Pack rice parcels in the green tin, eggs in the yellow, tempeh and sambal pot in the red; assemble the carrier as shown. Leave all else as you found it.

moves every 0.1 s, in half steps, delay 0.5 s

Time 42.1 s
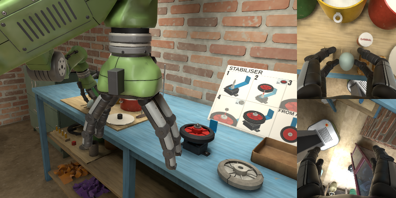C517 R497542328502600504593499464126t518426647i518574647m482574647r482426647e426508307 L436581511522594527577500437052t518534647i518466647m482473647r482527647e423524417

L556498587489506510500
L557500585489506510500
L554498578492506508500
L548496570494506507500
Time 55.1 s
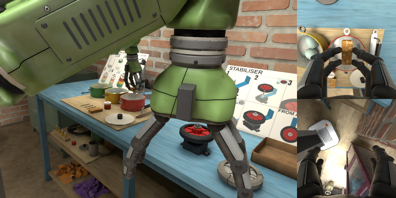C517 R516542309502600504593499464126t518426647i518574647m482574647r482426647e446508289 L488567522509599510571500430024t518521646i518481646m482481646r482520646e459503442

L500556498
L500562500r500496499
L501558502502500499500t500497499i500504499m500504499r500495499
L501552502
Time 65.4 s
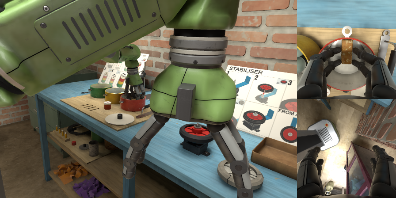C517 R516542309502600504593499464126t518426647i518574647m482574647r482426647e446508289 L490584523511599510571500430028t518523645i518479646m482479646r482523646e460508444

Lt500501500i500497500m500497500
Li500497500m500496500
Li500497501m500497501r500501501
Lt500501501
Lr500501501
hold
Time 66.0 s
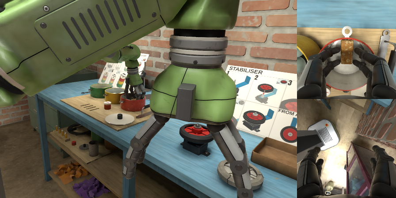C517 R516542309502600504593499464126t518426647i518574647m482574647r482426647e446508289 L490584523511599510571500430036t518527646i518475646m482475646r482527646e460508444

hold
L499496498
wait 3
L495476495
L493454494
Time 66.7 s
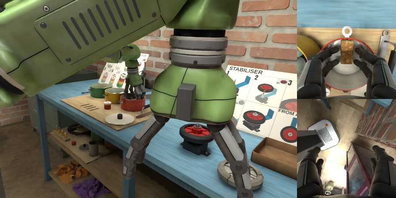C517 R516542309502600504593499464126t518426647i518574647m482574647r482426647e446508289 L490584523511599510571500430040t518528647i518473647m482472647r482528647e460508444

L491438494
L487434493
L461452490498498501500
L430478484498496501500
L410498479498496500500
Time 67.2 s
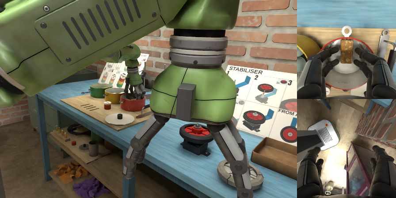C517 R516542309502600504593499464126t518426647i518574647m482574647r482426647e446508289 L489580523511599510571500430040t518528647i518473647m482472647r482528647e460507443

L405504478500496500500e458524471
L406506478500496500500e461522474
L414508480e466516479
L434506483500498502500e475510485
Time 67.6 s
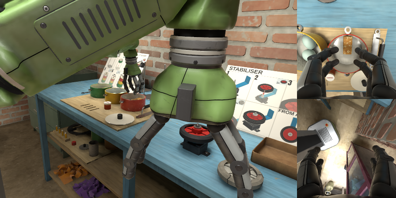C517 R516542309502600504593500464126t518426647i518574647m482574647r482426647e446508289 L484570521510599510572500430040t518528647i518473647m482472647r482528647e456506440

L454506486e484506492
L477500494e492502498
L492498498500498500500e498500501
Le500500502
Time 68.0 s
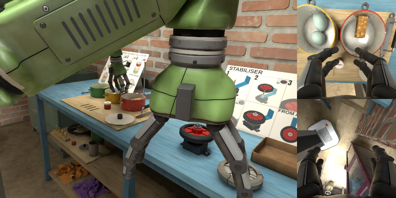C517 R516542309502600504593499464126t518426647i518574647m482574647r482426647e446508289 L462571517510599511574500433040t518528647i518473647m482472647r482528647e447510433

L500498498500500500500
L500502498t500502500i500497500m500498500r500502500
L500522498t500506500i500493500m500493500r500507500
L500544498
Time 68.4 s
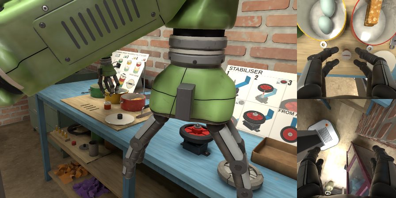C517 R516542309502600504593499464126t518426647i518574647m482574647r482426647e446508289 L456572516510599511575500433040t518528647i518473647m482472647r482528647e445511432

L500552498500500502500
L499548498
L499540498
L499530498
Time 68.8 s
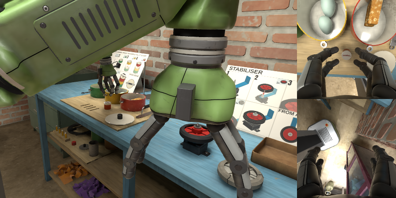C517 R516542309502600504593499464126t518426647i518574647m482574647r482426647e446508289 L456572516510599511575500433041t518529647i518471647m482472647r482529647e445512432

L499516498
hold
hold
Lt500502500i500498500m500508500r500492500
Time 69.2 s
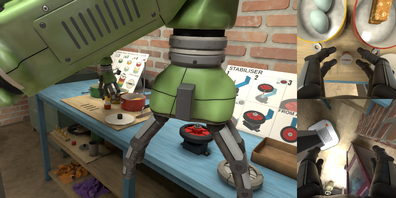C517 R516542309502600504593499464126t518426647i518574647m482574647r482426647e446508289 L456584516509599510575500433052t518534647i518466647m482466647r482534647e446515433

Lm500507500r500493500
Lm500507500r500493500
Lm500507500r500493500
Lm500507500
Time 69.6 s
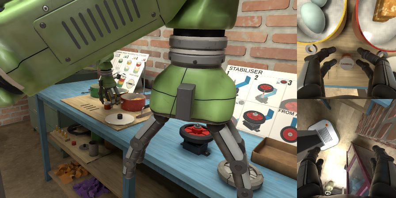C517 R516542309502600504593499464126t518426647i518574647m482574647r482426647e446508289 L456587516509599510575500433052t518534647i518466647m482466647r482534647e446516433

Lm500507500
Lm500507499r500494499
Lm500508499r500492498
Lm500509498r500490498
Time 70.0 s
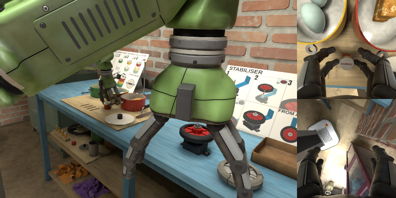C517 R516542309502600504593499464126t518426647i518574647m482574647r482426647e446508289 L456587516509599510575500433055t518536647i518464647m482473647r482527647e446516433

Lm500510498
Lm500510497r500490497
Lr500490497
L500496498
L500478500
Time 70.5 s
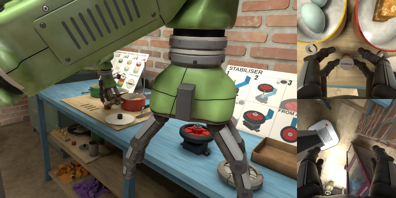C517 R516542309502600504593499464126t518426647i518574647m482574647r482426647e446508289 L456587516509599510575500433055t518536647i518464647m482476648r482525647e446516433

L498458500
L498440500500500498500
L500430498
L516426500
L537432501
L563458504498504500500
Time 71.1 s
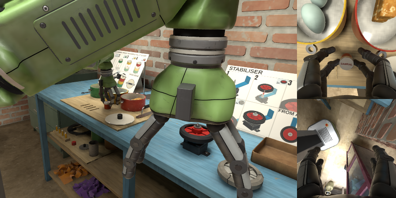C517 R516542309502600504593499464126t518426647i518574647m482574647r482426647e446508289 L456584516509599510575500433055t518536647i518464647m482477647r482525647e446514432

L583484507e534490519
L589498508500504500500
L581500506500504500500
L564498502500504500500
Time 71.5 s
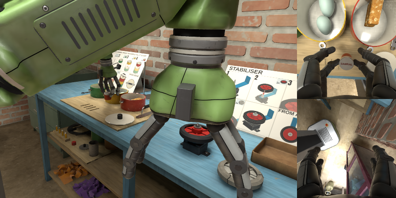C517 R516542309502600504593499464126t518426647i518574647m482574647r482426647e446508289 L460568516510599511575500433055t518536647i518464647m482477647r482525647e447509432

L543498501
L521498499
hold
hold
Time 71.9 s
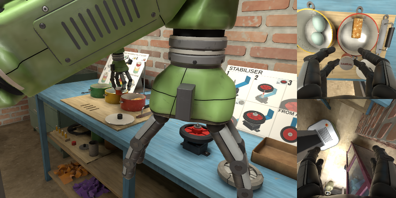C517 R516542309502600504593499464126t518426647i518574647m482574647r482426647e446508289 L478567518510599510573500431055t518536647i518464647m482477647r482525647e454507436

hold
L500518498
L503540497502502499500
L503552497
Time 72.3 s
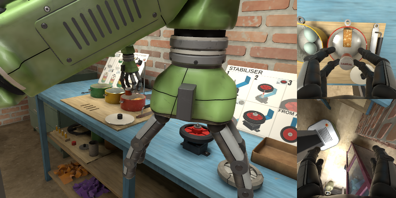C517 R516542309502600504593499464126t518426647i518574647m482574647r482426647e446508289 L484567518509599510572500431055t518536647i518464647m482477647r482525647e457506438

L502552499
L504544501
L504536501
L502526499
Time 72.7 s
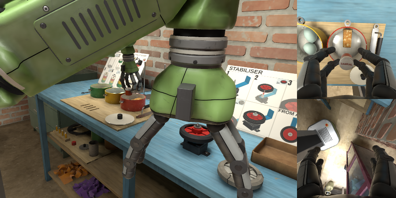C517 R516542309502600504593499464126t518426647i518574647m482574647r482426647e446508289 L484570518510599509572500430055t518536647i518464647m482477647r482525647e457508437

L500518498
hold
hold
L498498500
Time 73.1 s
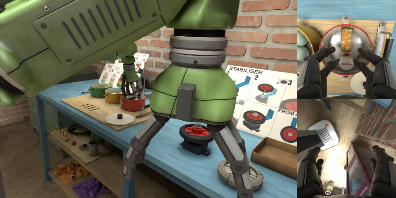C517 R516542309502600504593499464126t518426647i518574647m482574647r482426647e446508289 L485581518510599510571500430055t518536647i518464647m482477647r482525647e457511438

hold
hold
Lm500494500r500504500
Lm500493500r500507500
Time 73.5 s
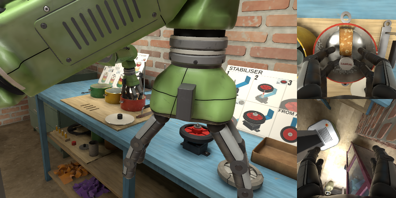C517 R516542309502600504593499464126t518426647i518574647m482574647r482426647e446508289 L486584518510599510571500430055t518536647i518464647m482477647r482525647e458511438

hold
Lm500495500r500505500
Lm500499500
Lm500501500r500501500
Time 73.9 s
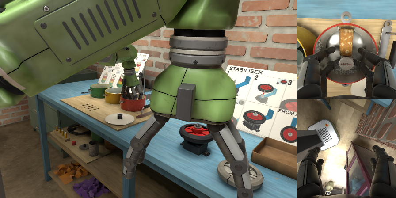C517 R516542309502600504593499464126t518426647i518574647m482574647r482426647e446508289 L486584518510599510571500430055t518536647i518464647m482475647r482526647e458511438

Lm500502500r500498500
Lm500502500r500495500
Lr500494500
Lr500497500
Lr500501500
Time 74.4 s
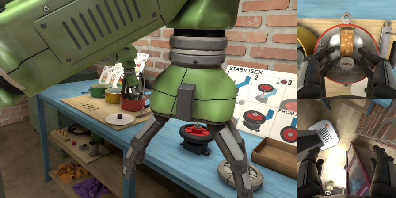C517 R516542309502600504593499464126t518426647i518574647m482574647r482426647e446508289 L486584519510599510571500430055t518536647i518464647m482471647r482530647e458511438

hold
L499494498
L497478495m500499500r500502500
L495460495
L495446495m500499499
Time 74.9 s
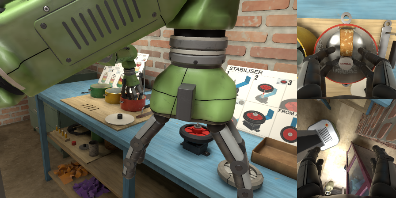C517 R516542309502600504593499464126t518426647i518574647m482574647r482426647e446508289 L486584518510599510571500430055t518536647i518464647m482471647r482527647e458511438

L495440495
L497446497
L496460499
L498478500
hold
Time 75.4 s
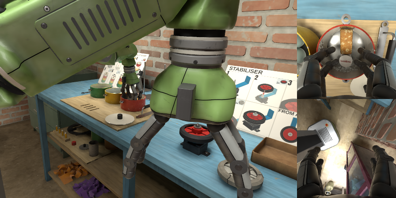C517 R516542309502600504593499464126t518426647i518574647m482574647r482426647e446508289 L485578518510599511571500430055t518536647i518464647m482471647r482529647e457510437

hold
hold
hold
B499502500
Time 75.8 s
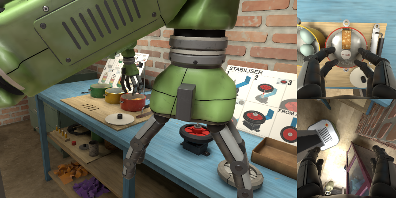C517 R516542309502600504593499464126t518426647i518574647m482574647r482426647e446508289 L485569518510599511571500430055t518536647i518464647m482471647r482529647e457507437

B496506500
B492511500
L496500501 B488516500
B484521500
B481526500
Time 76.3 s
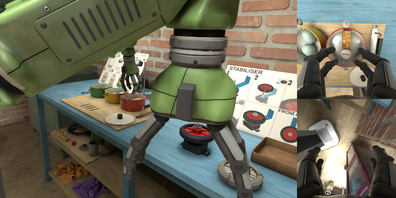C517 R516542309502600504593499464126t518426647i518574647m482574647r482426647e446508289 L485568518510599511571500430055t518536647i518464647m482471647r482529647e457507437

B479530499
B476534499
B473538500
B470541500
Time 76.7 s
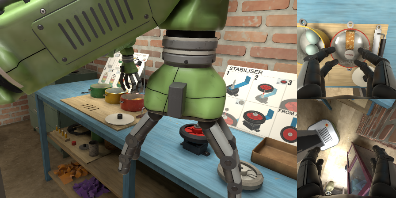C517 R513542314502600504593500464126t518426647i518574647m482574647r482426647e440508295 L481568522510599511571500430055t518536647i518464647m482471647r482529647e452507443

B468545500
B465548500
B463551500
B461553499
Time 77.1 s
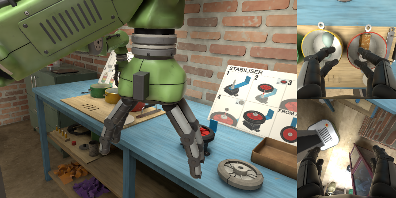C517 R503542327502600504593500464126t518426647i518574647m482574647r482426647e430508309 L471568536510599511571500430055t518536647i518464647m482471647r482529647e442507457

B460556499
B458558500
B457559500
B457560500
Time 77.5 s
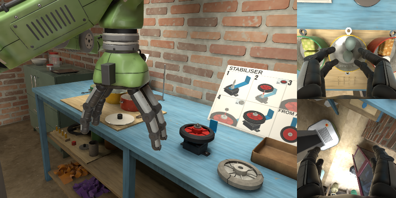C517 R488542346502600504593500464126t518426647i518574647m482574647r482426647e415508329 L457568555510599511571500430055t518536647i518464647m482471647r482529647e427507477

B456561499
B456561499
B456561500
B456560500
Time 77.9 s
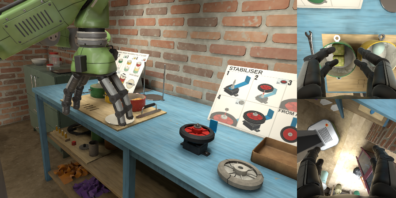C517 R468542373502600504593500464126t518426647i518574647m482574647r482426647e397508353 L437569582510599510571500430055t518536647i518464647m482470647r482529647e409507501

B456560500
B458559499
B459558499
B460556500
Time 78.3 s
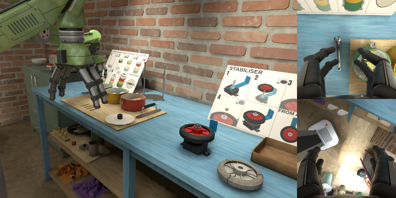C517 R451542396502600504593499464126t518426647i518574647m482574647r482426647e378508379 L420569604510599510571500430055t518536647i518464647m482470647r482529647e390507527

B461553500
B463550500
B465548499
B468545500
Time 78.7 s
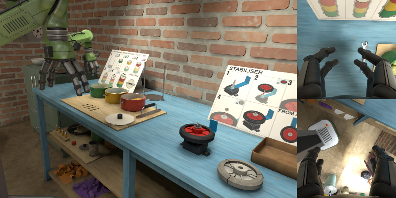C517 R429542424502600504593499464126t518426647i518574647m482574647r482426647e359508404 L399568633511599510571500429055t518536647i518464647m482470647r482529647e371507552

B470541500
B473537500
B476534499
B479530500
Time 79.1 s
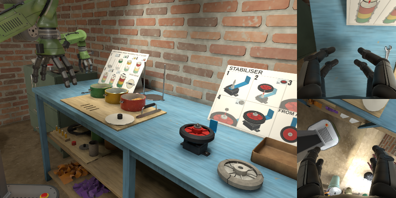C517 R415542443502600504593499464126t518426647i518574647m482574647r482426647e342508425 L385569652510599510571500429055t518536647i518464647m482470647r482529647e355507573

B482525500
B485520500
B488516500
B492511500
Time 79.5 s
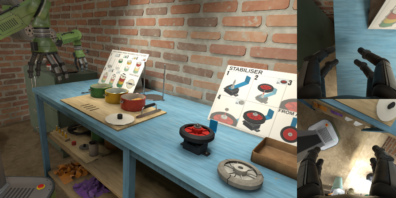C517 R401542462502600504593499463126t518426647i518574647m482574647r482426647e330508442 L371569670511599510571500429055t518536647i518464647m482470647r482529647e343507589

B496506500
hold
hold
hold
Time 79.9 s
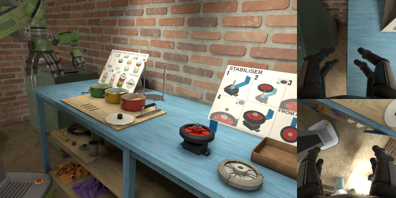C517 R395542470502600504593499463126t518426647i518574647m482574647r482426647e324508451 L365569679511599510571500429055t518536647i518464647m482470647r482529647e336507598

hold
hold
L508498477501514496500t500498500i500502500m500502500r500498500
L518498453504528493500t500492500i500508500m500507500r500492500
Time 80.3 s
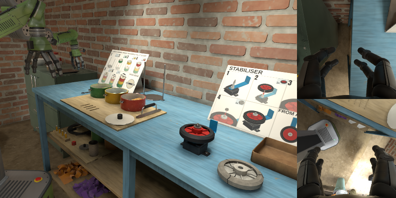C517 R393542472502600504593499463126t518426647i518574647m482574647r482426647e322508452 L363568681511599510571500429055t518536647i518464647m482470647r482529647e335507600

L526498439504534491500t500488500i500512500m500512500r500488500
L526496437504536491500t500487500i500513500m500511500r500494500
L526498437504536491500t500488500i500513500m500505500r500494500
L526500439505536489500t500494500i500506500m500503500
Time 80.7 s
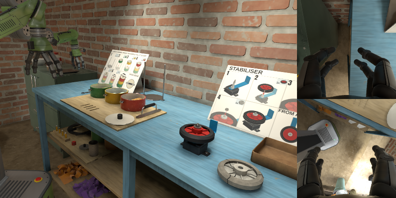C517 R393542472502600504593499463126t518426647i518574647m482574647r482426647e323508452 L364568680511599510570500429055t518536647i518464647m482470647r482529647e335507599

L525500440503538488500t500496500i500506500
L525498440502538490500t500495498i500507497m500508498r500492497
L526498439502538490500t500499500i500502500m500501500r500499500
L528498437504536491500
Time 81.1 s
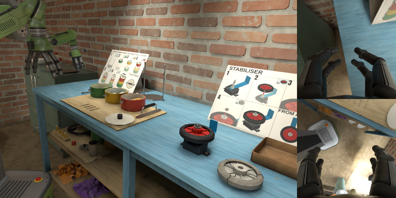C517 R393542472502600504593500463126t518426647i518574647m482574647r482426647e323508452 L369568668519598510550499413031t518523647i518476647m482481647r482520647e333512587

L528500437504536491500i500498501r500503501
L526498439502536490500
L526500439503538488500
L525500440503538488500
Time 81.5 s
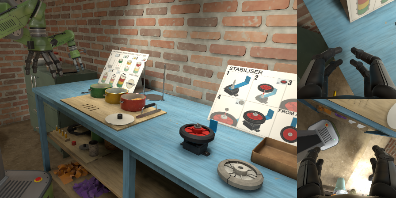C517 R393542472502600504593499463126t518426647i518574647m482574647r482426647e323508452 L376568654530595506521500402015t518516646i518485646m482486646r482514646e331516578

L525498440501536490500
L528498439501536490500
L528500439499538489500e498510485
L528500439499538489500
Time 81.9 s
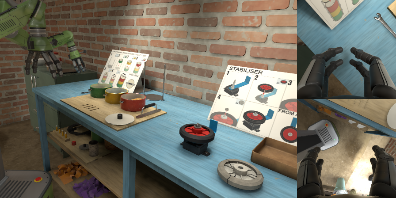C517 R393542472502600504593499463126t518426647i518574647m482574647r482426647e323508452 L382568642536593501498502400018t518517647i518483647m482484647r482517647e329518570

L528500439496536491500
L528498439496536491500
L527498441494538490500
L527500441492538492500
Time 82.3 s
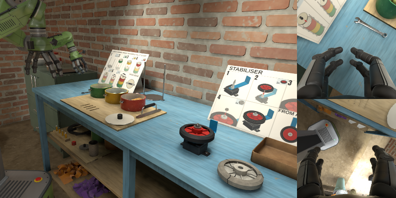C517 R393542472502600504593499463126t518426647i518574647m482574647r482426647e323509452 L389568627543590491468505406018t518517647i518483647m482483647r482517647e327519565

L527500441492536492500
L528498439494536490500
L530498439494538490500
L530498439492538490500
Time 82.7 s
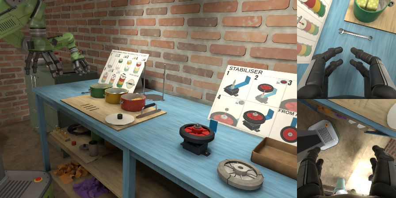C517 R393542472502600504593499463126t518426647i518574647m482574647r482426647e323509452 L395568614544587477444507418018t518517647i518483647m482483647r482517647e328520563

L528498439492536490500
L528500439492536492500
L529500441492536492500
L529498441494536490500
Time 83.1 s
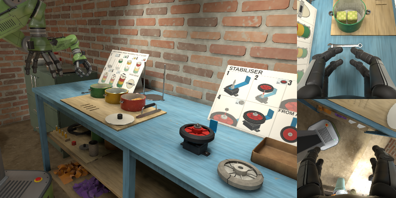C517 R393542472502600504593499463126t518426647i518574647m482574647r482426647e323509452 L401568601541583461424507436018t518517647i518483647m482483647r482517647e330519563

L530498439494536490500
L527498441494536492500
L520498454494528492500
L514498469495518495500
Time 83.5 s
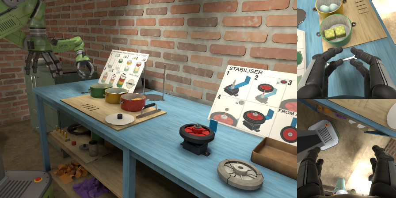C517 R393542472502600504593499463126t518426647i518574647m482574647r482426647e323509452 L408568587533578447410510458018t518517647i518483647m482483647r482517647e334519565

L506498483499510498500
hold
hold
hold
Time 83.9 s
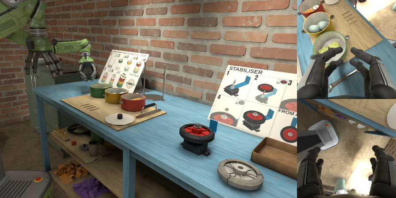C517 R393542472502600504593499463126t518426647i518574647m482574647r482426647e323509452 L413568575523574436403514481018t518517647i518483647m482483647r482517647e339518566

hold
hold
L498500500
hold
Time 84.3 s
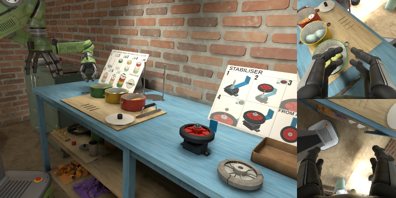C517 R393542472502600504593499463126t518426647i518574647m482574647r482426647e323509452 L414568573521573435402515485018t518517647i518483647m482483647r482517647e341518567

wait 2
L503520495498498500500
L507542487498496500500
L507552489
L503552497
L499546498e500522500
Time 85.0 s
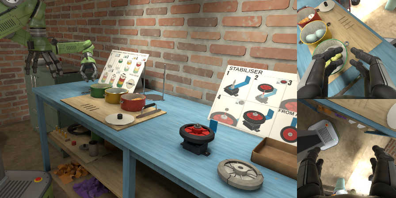C517 R393542472502600504593499463126t518426647i518574647m482574647r482426647e323509452 L414568574521573435402515485018t518517647i518483647m482483647r482517647e341518567

L496536499e499520498
L498518500
hold
hold
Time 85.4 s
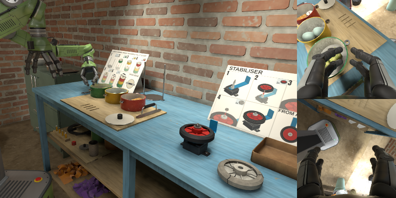C517 R393542472502600504593500463126t518426647i518574647m482574647r482426647e323509452 L416578572522572434402514484018t518517647i518483647m482483647r482517647e342522567

Lt500497500i500503500m500503500r500497500
Lt500494500i500505500m500505500r500495500
L498500500r500495500
Lt500494500i500505500m500505500r500495500
